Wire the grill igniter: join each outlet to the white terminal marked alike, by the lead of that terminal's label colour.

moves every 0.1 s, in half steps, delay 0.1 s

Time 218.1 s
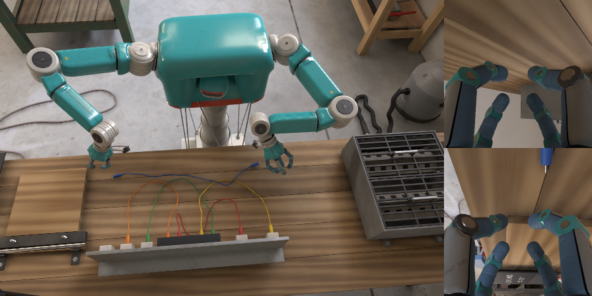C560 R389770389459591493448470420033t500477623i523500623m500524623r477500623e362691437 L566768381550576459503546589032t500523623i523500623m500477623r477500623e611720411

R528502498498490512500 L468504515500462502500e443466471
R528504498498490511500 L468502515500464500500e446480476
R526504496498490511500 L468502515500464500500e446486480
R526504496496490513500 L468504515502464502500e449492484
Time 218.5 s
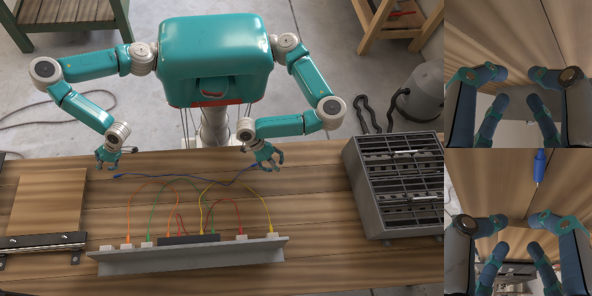C560 R395771388452587487459465416033t500477623i523500623m500524623r477500623e365693429 L560769384559576474478546586032t500523623i523500623m500477623r477500623e598713404

R528504498496490513500 L468504515502464502500e455492487
R526504498498490511500 L470502515500464500500e456488489
R520506497497492509500 L470502515500464500500e456488491
R518508497495492509500 L470504515500464502500e458488493
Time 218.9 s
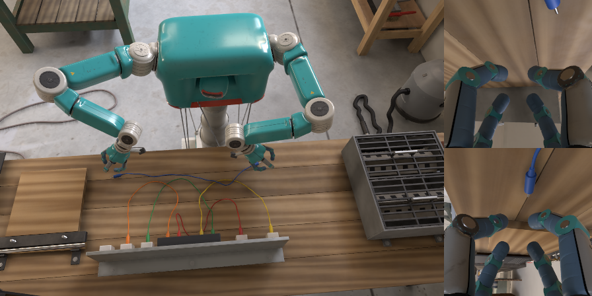C560 R401772386445582481468459414033t500477623i523500623m500524623r477500623e370695421 L553770388564576492455546577032t500523623i523500623m500477623r477500623e587710401

R518510499497492507500 L470504515500464502500e461486494
R514510500499494504500 L470504515500464500500e465492496
R510510498499496504500 L470504515500464500500e467488497
R506512501499498504500 L472508515500466500500e471490499
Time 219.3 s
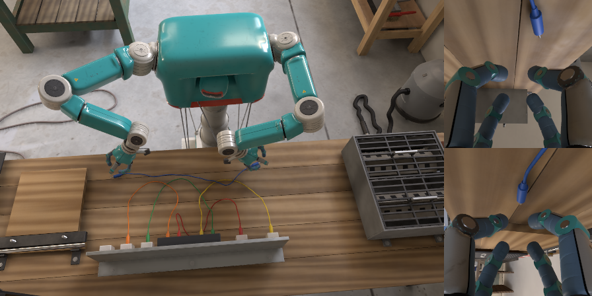C560 R404774385442578476475456414033t500477623i523500623m500524623r477500623e374698415 L546772391564576510436546562032t500523623i523500623m500477623r477500623e579708400

R506510501498498502500 L478512512500472502500e471488499
R504508501 L483518511500480502500e480496499
R502504502 L489518508500488500500e482502499
R500504502 L495518505500494500500e490506500
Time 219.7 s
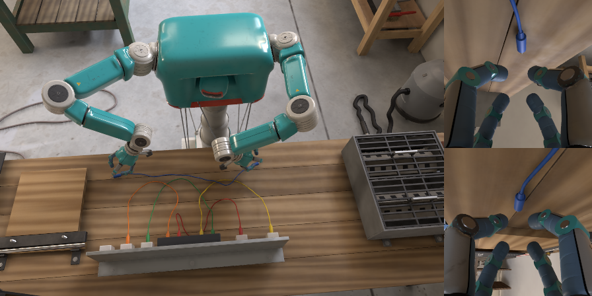C560 R405777385441577475478455414033t500477623i523500623m500524623r477500623e376700413 L541775394560577523424545546032t500523623i523500623m500477623r477500623e573705400

R500502500 L498512502e490498500
R500500500 L500506500
L500500500
hold
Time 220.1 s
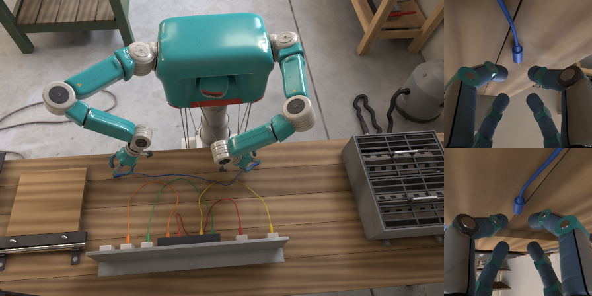C560 R406778385441577475478455414033t500477623i523500623m500524623r477500623e376701412 L540778394559577525423545544032t500523623i523500623m500477623r477500623e571705400

hold
R496504501500502502500 L505504503
R491510497500506502500 L509512505e500496500
R487518494500510500500 L513522506500498500500e496490501
R485524494500512500500 L513526506
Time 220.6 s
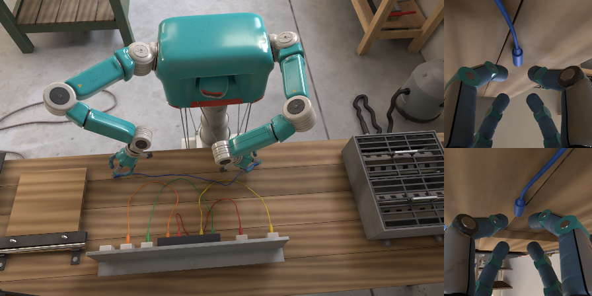C560 R405780385440576476476455414033t500477623i523500623m500524623r477500623e376702412 L542780394559577525423545544032t500523623i523500623m500477623r477500623e571705400

R489526496500510500500 L509526507498498500500
R496520499498506500500 L507524505
R498512500 L503516504
R498508502500500500500t500504500i495500500m500495500r504500500 L500508502t500496500i496500500m500504500r503500500
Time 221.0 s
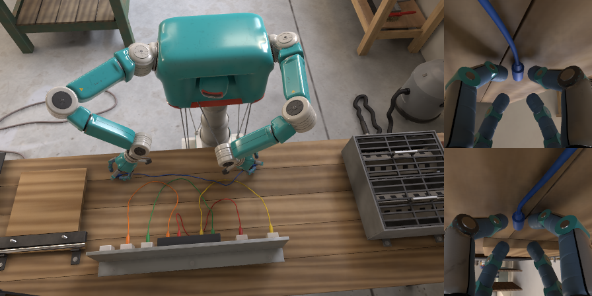C560 R402785383438576481470454416033t500477623i523500623m500524623r477500623e377705411 L544786395559577526422545543032t500523623i523500623m500477623r477500623e571707400

R500504502t500505500i494500500m500494500r505500500 L500504502r504500500
R500506500 L500504500t500497500i496500500m500505500
R500506500t500504501i495500500m500494500r505500500 L500504500t500497501i496500500m500505500r504500500
R500506502t500500501i499500500m500497500r503500500 L500506500t500497501i496500500m500505500r504500500
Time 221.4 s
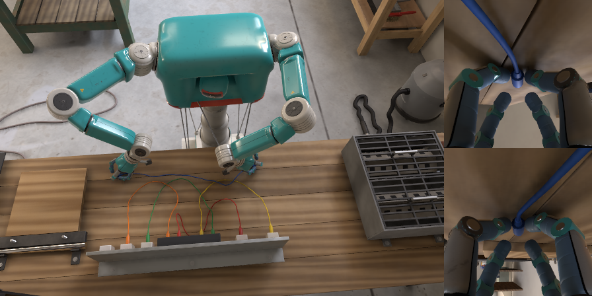C560 R402786383438576481470454416023t500483622i518500623m500519624r481500623e377706410 L544787395559577525422545543024t500518622i519500623m500481623r480500623e571708400

R501506504t500508496i486500493m500485492r514500493 L498506500t500500501i499500500r504500500
R500508502t500516489i473500482m500473481r526500482 L498506500t500498499i495500498m500506497r506500498
R502506502t500522484i466500473m500468473r531500474 L498506500t500489493i481500489m500519488r519500489
Ri468500475m500478481r523500481 L496504501t500480486i470500478m500530477r529500478
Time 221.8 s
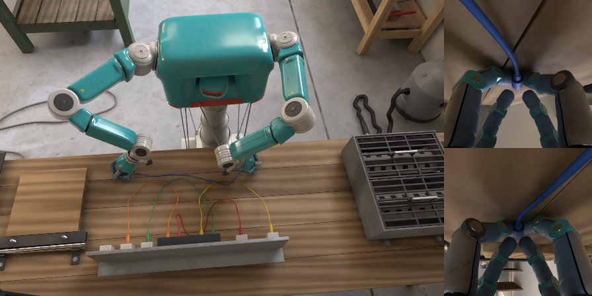C560 R403787384438576480470454416007t500486621i514500622m500506618r493500618e377706410 L543788395559577525422546543016t500515622i517500622m500486623r485500623e570708400

R502496502m500480484r521500484 L496498501t500478485i467500475m500528477r528500477
R502488502m500480485 L498486500i469500476m500522482r521500482
R502470502 L496470501m500521484
R505456505t500515491i475500483m500486491r514500490 L496456501t500484490i476500484m500515490r514500490
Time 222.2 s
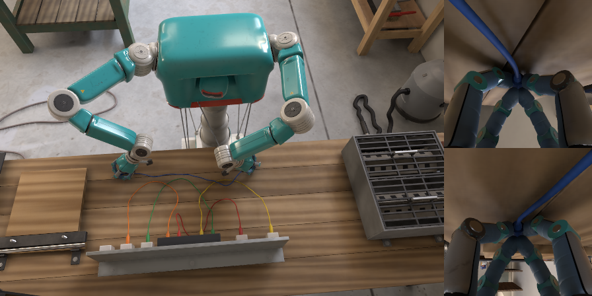C560 R403787384438576481470455416004t500487621i513500621m500504616r494500617e377706410 L543787395559577525422545543004t500513621i514500621m500495616r495500617e570708400

R507458505t500513492i478500486m500489493r512500492 L494460501t500486492i478500487m500512492r512500492
R507470503 L494470499
R504484501t500514492m500488492 L496482499i478500486m500513492
hold
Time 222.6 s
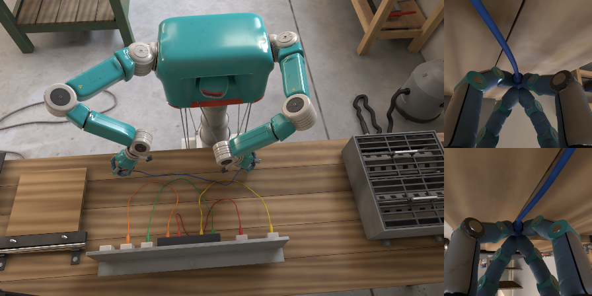C560 R404779384438576481470454416005t500486621i514500621m500505617r494500617e377702411 L542780394559577525422545543005t500513621i515500621m500495617r494500617e570703400

hold
Rt500512494i481500489m500491495r510500494 L500498502
R500496502t500508496i487500493m500496498r504500498 L500496502
R500488502 L500490502
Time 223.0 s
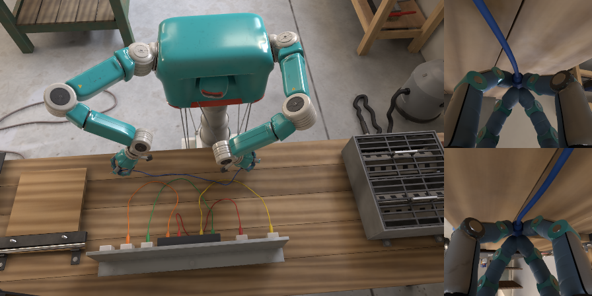C560 R404778384438576481470454416006t500486621i513500621m500505617r494500617e377702411 L542779394559577525422545543004t500513621i515500621m500495617r494500617e570703400

R500480502t500509495r505500497 L500480502
R500468502t500510495 L500468502
R500460502 L500462502e499466504
R500464500 L500464502e493462505
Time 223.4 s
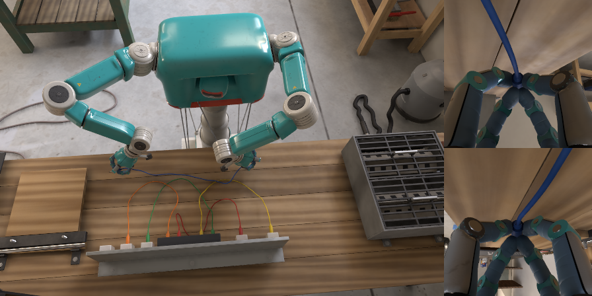C560 R404775384438576481470455416007t500485622i513500621m500505618r493500618e376700412 L542775394559577525422545543004t500513621i515500621m500495617r494500617e571701400

R498474502e499482506 L500474502e495468505
L500486502
R500494502
Ri487499493
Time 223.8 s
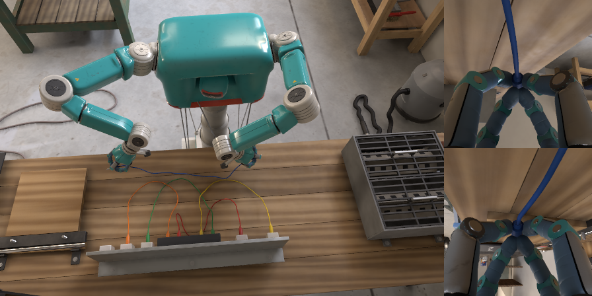C560 R404769384438576481470454416007t500485622i513500621m500505618r493500618e375696414 L542770394559577525422545543004t500513621i515500621m500495617r494500617e570694401

Ri487499493
Ri488499493
Ri488498493
Ri488498493
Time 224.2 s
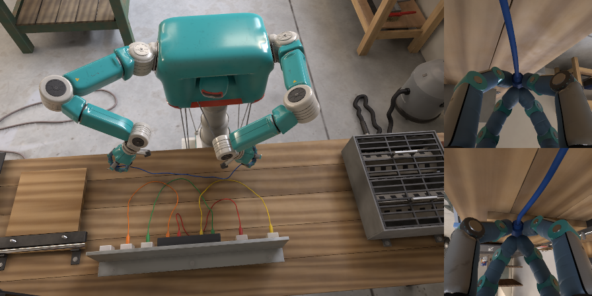C560 R404769384438576481470454416007t500485622i513500621m500505618r493500618e376696414 L542770394559577526422545543004t500513621i515500621m500495617r494500617e570694401

Ri487498494 B503500493
Ri487498494 B510500478
Ri487498494 L498498500 B517499460
R496500501i487498493 B522498446
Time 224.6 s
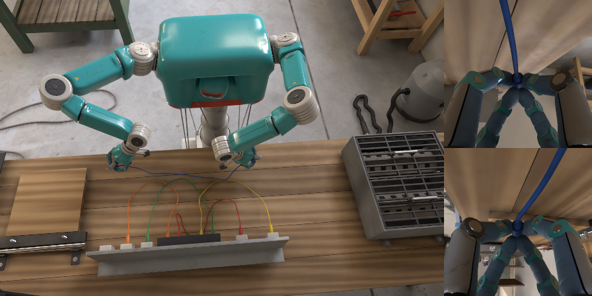C560 R403769385438576482468454417007t500485622i514500622m500505618r493500618e374696415 L540770392559577524423545545004t500513621i515500621m500495617r494500617e568694397

Ri487498493 L497498497 B525496441
Ri487498493 B527495444
Ri487498493 B525493457
Ri487498493 L500500500 B520491473
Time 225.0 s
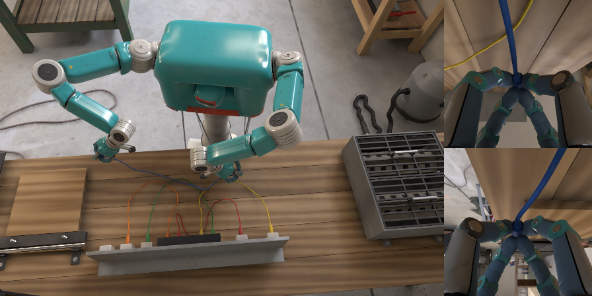C560 R386769397435576495451454426007t500485622i514500622m500505618r493500618e365696432 L522770375563577511434545560004t500513621i515500621m500495617r494500617e551694375

Ri487497493 B514489490
R503496501i487497493 L504496504 B507488504
Rt499510494i487497493
Ri487497493
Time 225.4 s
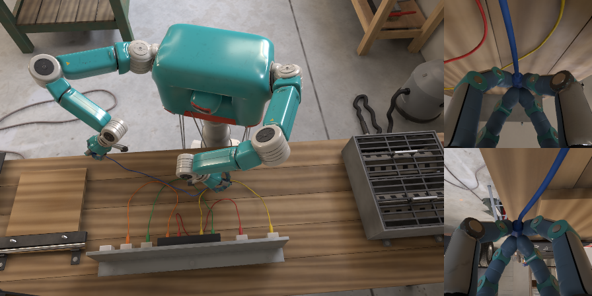C560 R381770399435576500446455429007t500485622i514500622m500505618r493500618e362696436 L515770367564577507438545564004t500513621i515500621m500495617r494500617e544694365

R500496504i487497493
Ri487497493
Ri487497493
Ri487497493
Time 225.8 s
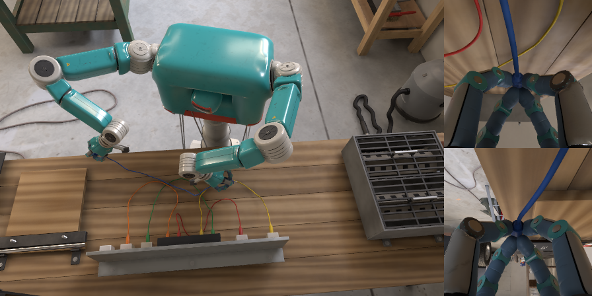C560 R381769398435576500447455429007t500485621i514500622m500505618r493500618e362696435 L516770368563577507438545564004t500513621i515500621m500495617r494500618e545694366

Rt499510495i487497493
Rt499510495i487497493
Rt499510495i487497493
Ri488496493 B500500500
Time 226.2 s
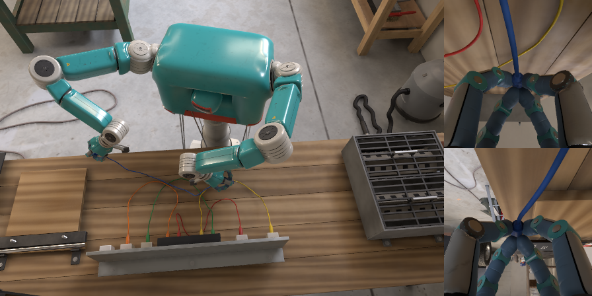C560 R381769398435576500447454429007t500485621i514500622m500505618r493500618e362696435 L516770368563577507438545564004t500513621i515500621m500495617r494500618e545694366

R503496496500496500500i488496493 L497496499500504500500
R507494492500490500500i488496493 L493494499500510500500
R512496474500482500500t499510495i488496494 L486496489500516500500
R515496463500476500500t499510495i488496494 L479496484500524500500
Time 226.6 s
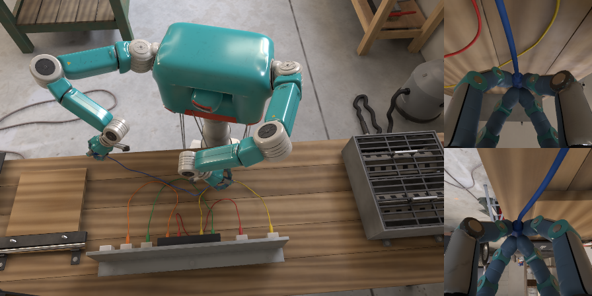C560 R382769398435576497449454427007t500485621i514500621m500505618r493500618e363696435 L515770368564577505440545566004t500513621i515500621m500495617r494500618e544694367

R520492459500470500500t499510495i488496494 L472492485500530500500
R522490454498464501500i488496494 L469490482498536501500
R524490448498462501500i488496494 L467492478498538501500
R524492448500462500500i488496494 L467492478499538498500
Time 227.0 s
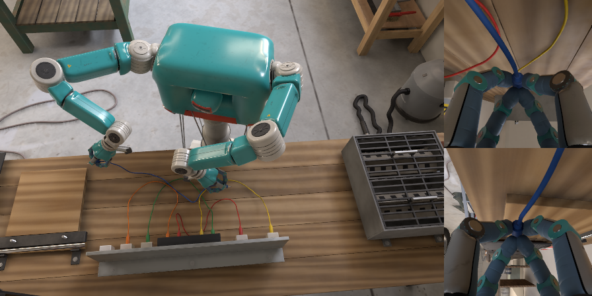C560 R386768388437576483467454418007t500485622i514500622m500505618r493500618e364696431 L509769363563577491456545578004t500513621i515500621m500495617r494500618e539694368

R524492450499460498500t499510494i488496494 L467492478499538498500
R523490451499460498500t499510494i488496494 L467492478500538500500
R522490449500462500500t499510494i488496494 L468492480500538500500
R524492448500462500500t499510495i488496494 L469492477500538500500
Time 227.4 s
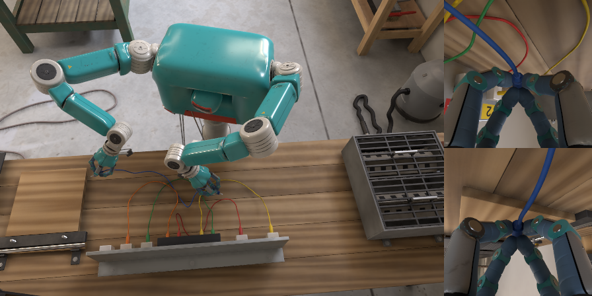C560 R391767376445577466492455411007t500485621i514500622m500505618r493500618e366695430 L502768357558577473480545587004t500513621i515500621m500495617r494500618e534693370

R524492448500462500500t499510495i488496494 L469492477500538500500
R524490448498462501500t499510495i488496494 L469490477498538501500
R524490448497462499500t499510495i488496494 L468490480498538501500
R522490449499462498500t499510495i488495494 L470492479500538500500
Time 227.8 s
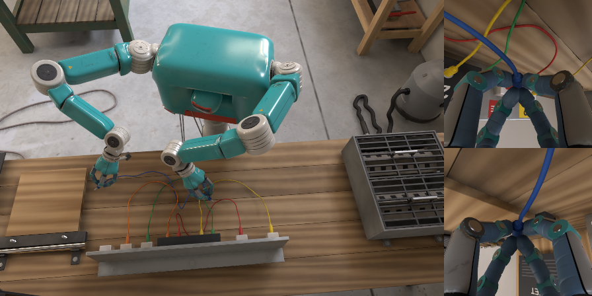C560 R397766364457576452517455413007t500485621i514500622m500505618r493500618e367694428 L494767351548577458505545589004t500513621i515500621m500495617r494500618e532691372

R522490449500462500500t499510494i488495494e504490496 L469492477499538498500
R522490449500462500500t499511494i488495494 L469492477500538500500
R522490449500462500500t499511494i488495494 L469492477500538500500
R522490449498462501500t499510495i488495494 L469490477500538500500
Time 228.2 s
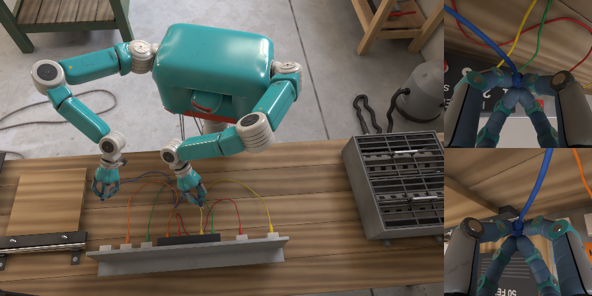C560 R402764352473577442541455421007t500485621i514500622m500505618r493500618e368693427 L487766346534577446531545584004t500513621i515500621m500495617r494500618e532690372

R522492449497462499500t499510495i488495494 L467490478498538501500
R522492449499462498500t499510494i488495494 L467492478498538501500
R519492448500464500500t499511494i488495494 L471494477500536500500
R519492448500468500500t499511494i488495494 L475494472500532500500
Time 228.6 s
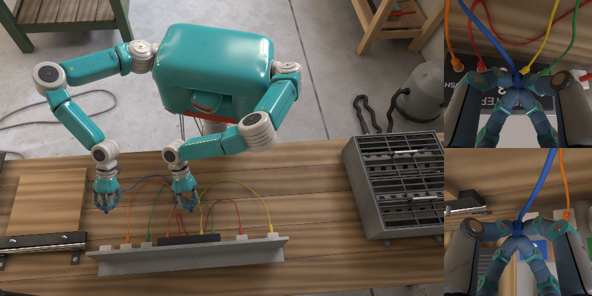C560 R407763340491577436562454436007t500485621i514500622m500505618r493500618e369693424 L480765340517577438553546571004t500513621i515500621m500495617r494500618e533688372

R516496454500474500500t499510494i488495494 L481498471500524500500
R512498461498482501500t499510495i488495494 L488500475500518500500
R506500472498490501500t499510495i488495494 L495500480
R504500485t499510495i488495494 L499500485500504500500
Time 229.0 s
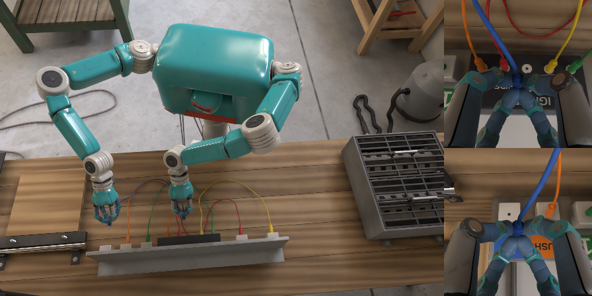C560 R411763329503577436573454450006t500486621i514500622m500505618r493500618e373693419 L475765334505577436566545560004t500513621i515500621m500495617r494500618e535689371

R502500495t499510494i488495494
Rt499510494i488495494
Rt499510494i488495494
Rt499510495i488495494 L501496502
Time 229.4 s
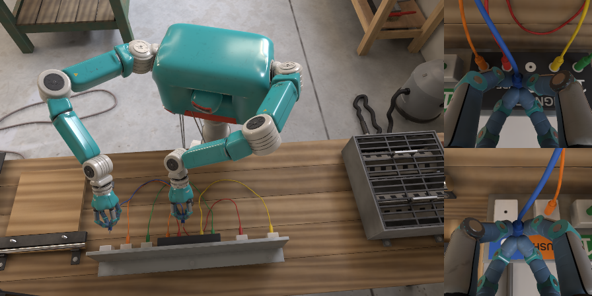C560 R411764327504576436574454451006t500486621i514500622m500505618r493500618e374694418 L475765332504577436567545559004t500513621i515500621m500495617r494500618e536690370

Rt499510495i488495494
R497504499t499510495i487495494 L504504498
R491514495t499510495i487495494 L509514496
R485528492502500499500t499510494i487495493 L517526489
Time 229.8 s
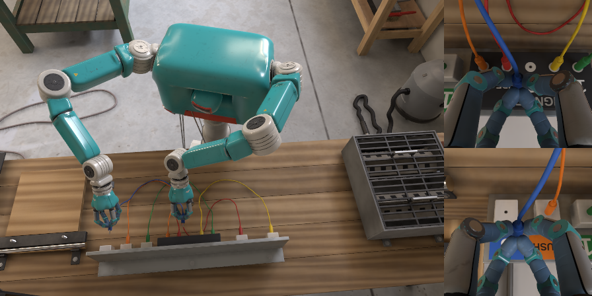C560 R411764327504576436574454451006t500486621i515500622m500505618r493500618e374694418 L475766332504577436567545559004t500513621i515500621m500495617r494500618e536690370

R481538489t499510495i487495493 L522536482
R484538486t499509495i487495493 L523536480
R489532481501500502500t499509495i487495493 L518530478
R493518481t499509495i486495493 L512518479
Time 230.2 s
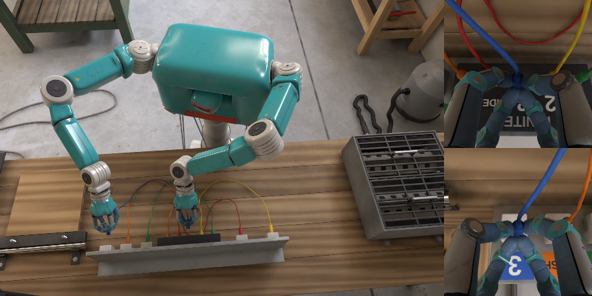C560 R407772324505577436574455450006t500486621i515500622m500505618r493500618e375699416 L479773328504577436567545559004t500513621i515500621m500495617r494500618e538694368

R500506482t499509495i486495493 L506508481
R501498484t499509495i486495493e516498483 L501500484
R502496486t499509495i486495493e515494486 L500498487
R501496488t499509495i486495492e513494489 L500496491
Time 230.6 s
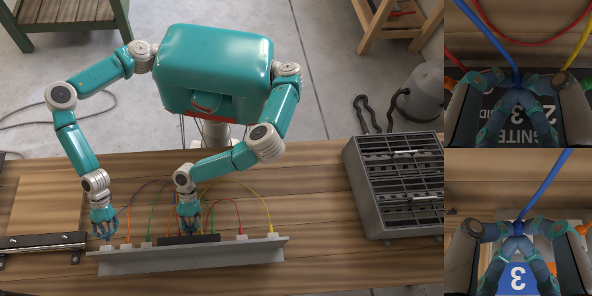C560 R407775319504577437574455450006t500486621i515500622m500505618r493500618e378701412 L481776323504577436567545559004t500513621i515500621m500495617r494500618e539697367

R501498493t499509495i486495492e511496490 L502496495
Rt499509495i486495492 L502496495t500483489i474501482m500516488r516500488
Rt499510494i484495491m500494496r507500495 Lt500481487i471501479m500519485r519500485
Rt499512493i480495488m500490493r511500493 Lt500479485i469501476m500521483r522500482
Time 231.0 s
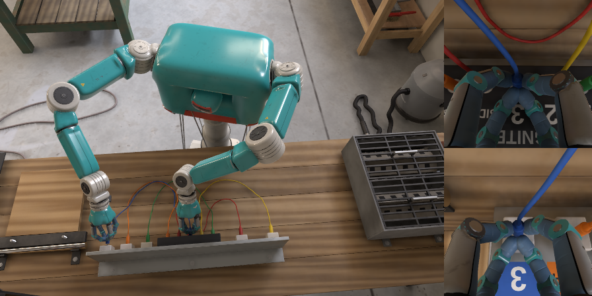C560 R407775318504577437574455450006t500486621i515500622m500505618r493500618e380700410 L481776322504577436567545559004t500513621i515500621m500495617r494500617e539697367

Rt499515491i477495485m500487490r514500490 Li469501476
Rt499519487i471496478m500482485r520500484 Lt500476482i466501471m500524478r525500478
R501498497t499528477i460497461m500471470r530500469 L502498495t500470472i459501454m500532463r532500463
R501498493t499531471i457498452m500468462r533500461e512490492 L502498490t500470473i458500452m500532462r533500462
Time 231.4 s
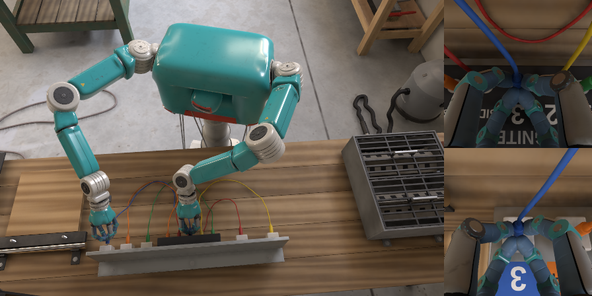C560 R407775318504577437574455450004t500487620i514500621m500504617r494500617e380700410 L481776322504577436567545559002t500511620i514500621m500496617r494500617e539697367

R502500490t499531471i458498453e520484486 L503498487t500470472m500532461r533500461
R500500487t499530473i458498453e523482484 L505498482m500532462
R500500487i458500451r532500463e525482483 L505500482i458500452r532500462
R501498484e531480481 L504498480
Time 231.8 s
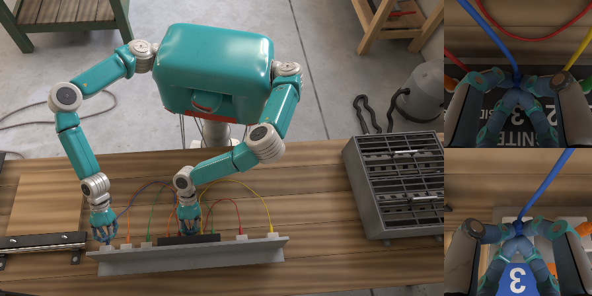C560 R407775316504577437574455450002t500488619i513500621m500504616r495500616e383697408 L481776321504577437567545559001t500511620i514500621m500496616r495500617e539698367

R504502480e540474478 L505500478
R501500479e549470474 L507500474
R500498482e541476480 L508500471
R499498480e525490488 L507500474
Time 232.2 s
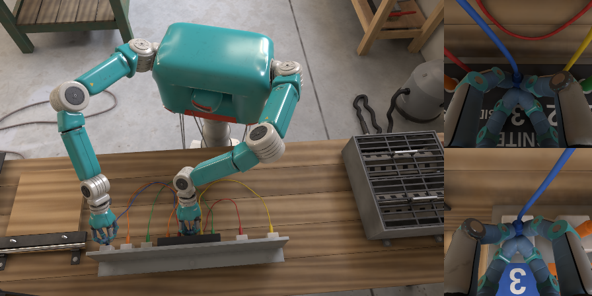C560 R407775315504578437574456450002t500488619i513500621m500504616r495500616e391691404 L481776320503577437567545559001t500511620i514500621m500496616r495500616e540698367

R498498479 L506500477
R500498478 L506502477
L504500476
R502498477
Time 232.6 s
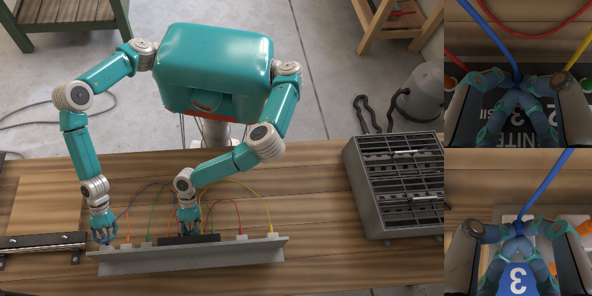C560 R407775315504578437574456449002t500489619i513500621m500504616r495500616e394689403 L481776319503577437568545558001t500511620i514500621m500496616r495500616e540699367

L504498476
R502496477496500500500
L506498477
hold
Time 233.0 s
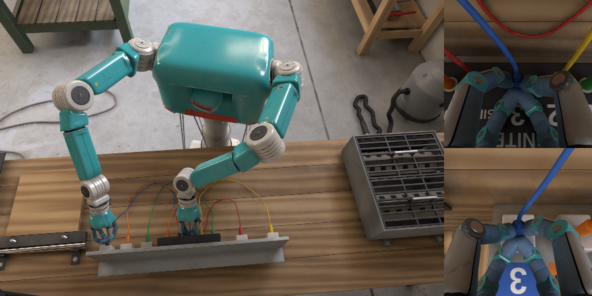C560 R407775315503578437574456449002t500489619i513500621m500503616r495500616e394689403 L481776319503578437568545559001t500511620i514500621m500496616r495500616e539699367

hold
R502498481
Re492512502
R504498480497500499500
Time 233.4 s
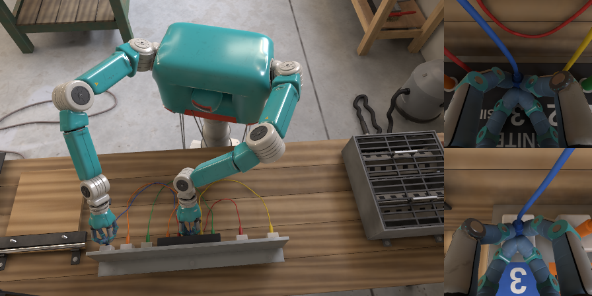C560 R407775315503578437574456450001t500489619i513500621m500503616r495500616e394688403 L481776319503578437568545559001t500511620i514500621m500496616r495500616e540699367

R503498479
R504498476
R506498475
R505496473
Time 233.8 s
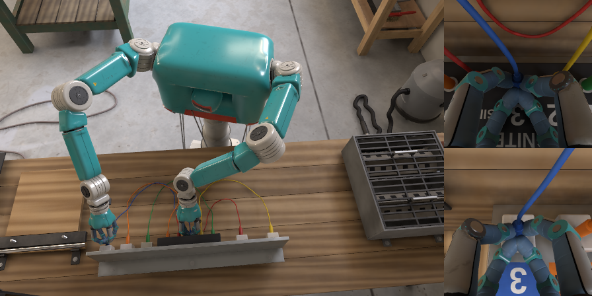C560 R407775315503578437574456449001t500489619i513500621m500503616r495500616e393690403 L481776319503578437568545559001t500511620i514500621m500496616r495500616e540699367

Re517500489
R503496474496500500500
Re521498488
R502498472
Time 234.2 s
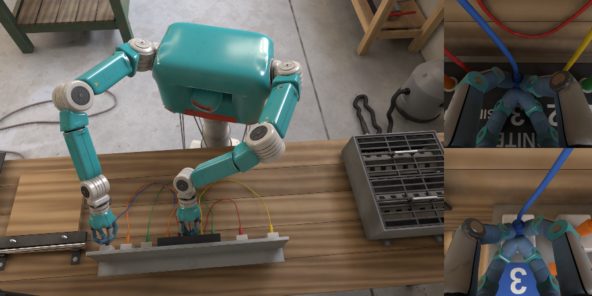C560 R407775315503578438574456449001t500489619i514500621m500503616r495500616e394689402 L481776319503578437568545559001t500511620i514500621m500496616r495500616e540699367

R504500471
hold
hold
R502498486t500527477i459500457m500471469r530500469e496502502 L503498487t500483488i472500480m500520484r520500484
